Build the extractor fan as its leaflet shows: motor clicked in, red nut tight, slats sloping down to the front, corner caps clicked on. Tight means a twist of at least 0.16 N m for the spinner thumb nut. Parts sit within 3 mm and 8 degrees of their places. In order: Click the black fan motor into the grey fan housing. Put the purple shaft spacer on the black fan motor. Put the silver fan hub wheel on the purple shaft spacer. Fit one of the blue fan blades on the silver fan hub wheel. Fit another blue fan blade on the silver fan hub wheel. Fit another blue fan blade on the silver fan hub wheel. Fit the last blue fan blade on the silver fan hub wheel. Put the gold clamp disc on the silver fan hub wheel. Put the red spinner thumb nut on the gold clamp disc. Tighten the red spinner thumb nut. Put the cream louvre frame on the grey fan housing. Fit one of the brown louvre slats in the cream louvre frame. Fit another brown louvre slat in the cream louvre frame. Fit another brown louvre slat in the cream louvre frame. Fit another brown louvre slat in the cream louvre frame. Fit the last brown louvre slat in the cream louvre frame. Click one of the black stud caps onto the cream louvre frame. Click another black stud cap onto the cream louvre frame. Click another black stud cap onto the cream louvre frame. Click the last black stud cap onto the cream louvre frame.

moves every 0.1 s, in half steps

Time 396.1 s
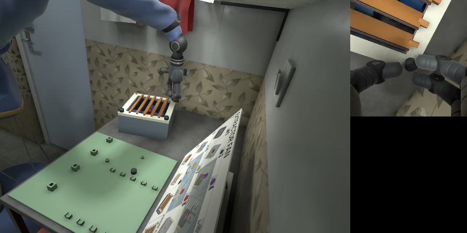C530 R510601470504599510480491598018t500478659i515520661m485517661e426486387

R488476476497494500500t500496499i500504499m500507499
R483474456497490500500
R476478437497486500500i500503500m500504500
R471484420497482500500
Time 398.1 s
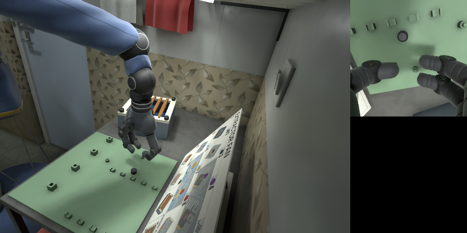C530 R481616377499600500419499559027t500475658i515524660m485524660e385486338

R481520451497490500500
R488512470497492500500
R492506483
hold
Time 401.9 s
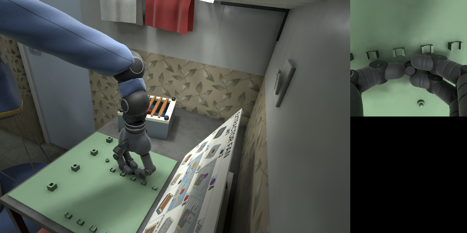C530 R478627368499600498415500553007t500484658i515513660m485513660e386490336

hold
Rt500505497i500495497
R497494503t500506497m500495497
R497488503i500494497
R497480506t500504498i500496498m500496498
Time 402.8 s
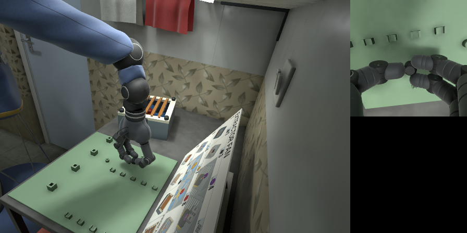C530 R478621374499600498418501557007t500484658i515513660m485513660e384486337

R485452580500516500500m500496498
R485450586500518500500t500505497
R484450590501520501500t500506497i500495498m500495498e518492519
R484450593503520500500i500495497
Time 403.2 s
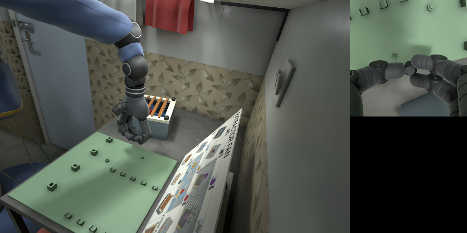C530 R475610391500600498426502567007t500484658i515513660m485513660e386484341

R485452594501520501500t500507496i500494497m500494497
R482456594501520501500t500507497
R485462594501520501500
R482466597501520501500
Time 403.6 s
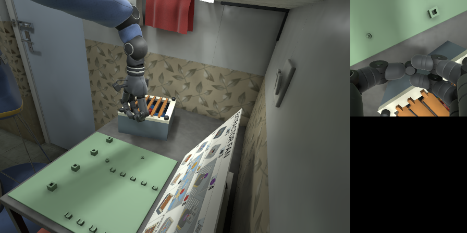C530 R471601412500600498437502578006t500484658i515513660m485513660e392481347

R482476600503520500500
R483482601501522499500
R482490600500522500500e543488551
R483494601503522500500e541488555
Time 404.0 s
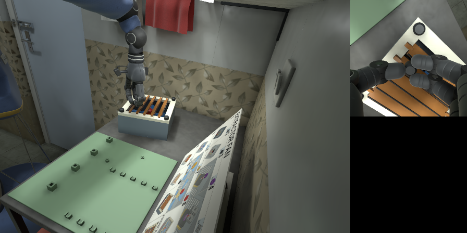C530 R467596437500600497453503588006t500484658i515513660m485513660e400478358

R483496604503522500500
R481500601503520500500
R482502600503520500500
R484504596503520500500
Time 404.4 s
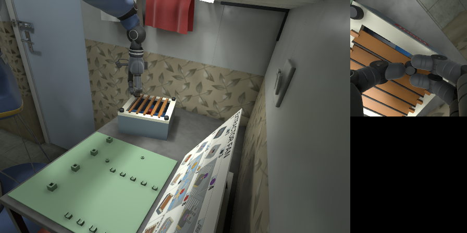C530 R464597460500600497468503595006t500484658i515513660m485513660e409474374

R487506585503518500500
R488508569503514500500
R492510546503510500500
R494508528503506500500
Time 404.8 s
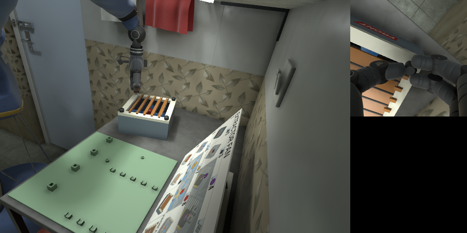C530 R461599475499600497479503598006t500484658i515513660m485513660e414472386

R497504514t500505497m500495498
R497500506t500504498i500495498m500496498
R496500501501500499500
R497498500
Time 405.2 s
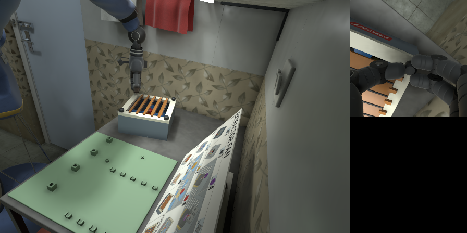C530 R461600477499600498480502598006t500484658i515513660m485513660e415472387

hold
hold
R499498501t500506497i500494497m500495498
R500500500499500501500t500510495i500491495m500492496
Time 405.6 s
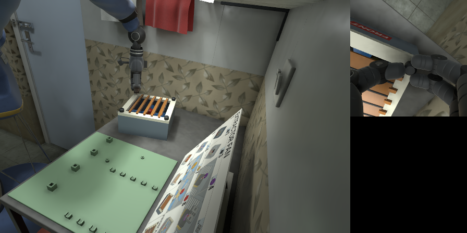C530 R461600477499600498480502598006t500484658i515513660m485513660e415472387

R500504500t500511493i500490494m500490495
R499508501t500512493i500489494
R497508500
R497508500t500511494m500490495
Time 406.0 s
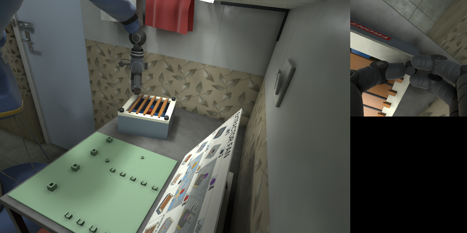C530 R462603477499600498480502598005t500485658i515513660m485512660e416473388

R497508500
R497508500
R497506500
R497510500t500513493i500487493m500488494
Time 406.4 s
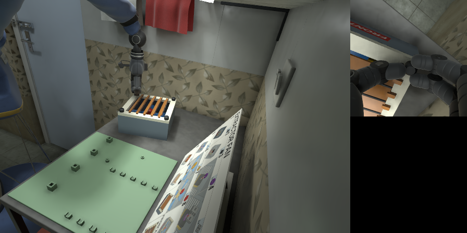C530 R462604477499600498480502598005t500485658i515513660m485512660e417474388

Rt500514492i500486492m500487493
Rt500516491i500485492m500486493
R499502499
R499496499
R499492499m500486492
R497490500
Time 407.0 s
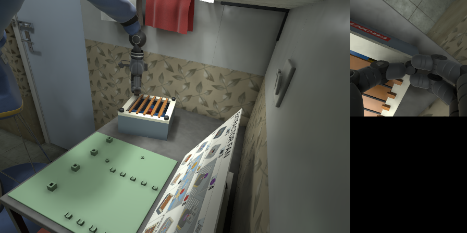C530 R462604477499600498480502598005t500485658i515513661m485513661e417474388

R497490500
R497490500
hold
R497490500t500516490i500483490m500484491
Rt500512492i500487492m500487493
Rt500504498i500495498m500496498
R497492500t500499500i500501500m500501500
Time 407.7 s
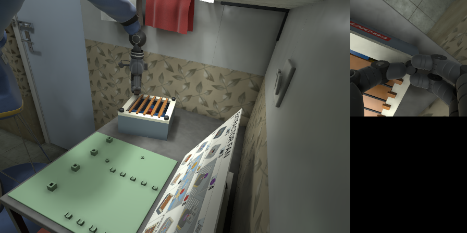C530 R462603477499600498480502598005t500486659i515513662m485513662e417473388

Rt500497500i500502500m500502500
Rt500496499i500504499m500504499
Rt500495500i500505500m500505500
R497500500t500492500i500509499m500510499
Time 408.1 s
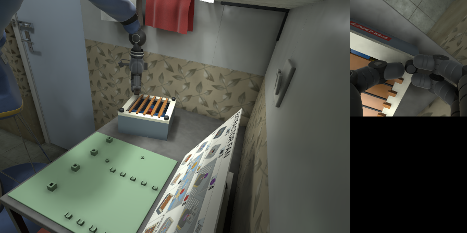C530 R462603477499600498480502598010t500483658i515515661m485515661e417473388

Rm500508499
Ri500505499m500505499
hold
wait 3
R497494500
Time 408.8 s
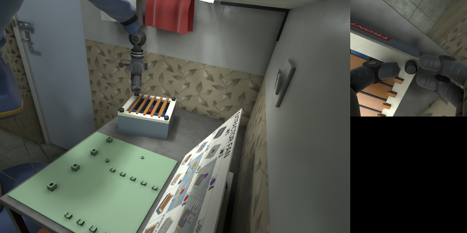C530 R462603477499600498480502598026t500475659i515523660m485523660e417473388

R497492500
R497488500
R497482500
R496468501
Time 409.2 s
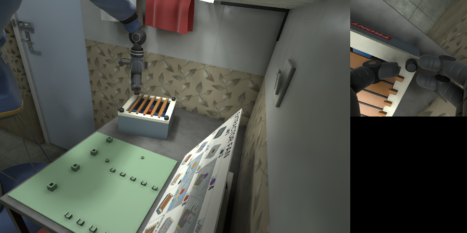C530 R462601477499600498480502598026t500475659i515523660m485523660e416472387

R490452501t500496500i500504500m500504500
R480438500t500488501i500512501m500512501
R467430501t500486507i500520513m500520513
R456426500t500482516i500518516m500518516
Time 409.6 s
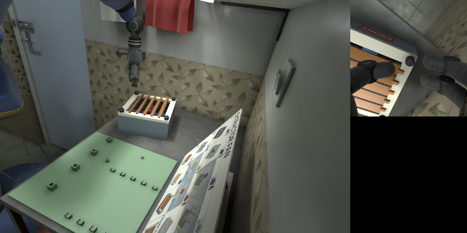C530 R459591477499600498480502598039t500469659i515530661m485530661e410467385

R451428497t500488515
R459444498t500493509m500504506
R470462501
R484480501t500499500
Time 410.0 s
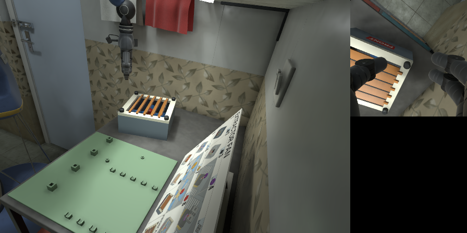C530 R450576477500600498480502598069t500454676i515545676m485546677e402462382

Rt500501499
R497496500t500499500
hold
Rt500499500
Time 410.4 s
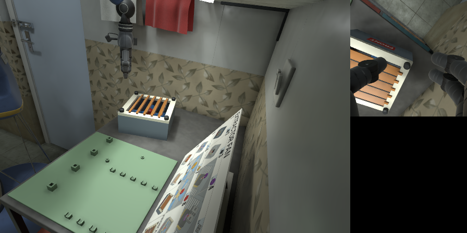C530 R449576477499600498480502598070t500453675i515545677m485546677e402462382

hold
hold
hold
hold
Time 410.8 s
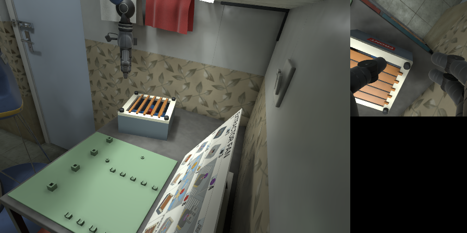C530 R449576477499600498480502598070t500453675i515545677m485546677e402462382

hold
hold
hold
hold
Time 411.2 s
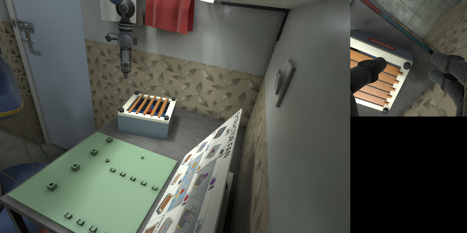C530 R449576477499600498480502598070t500453675i515545677m485546677e402462382

done
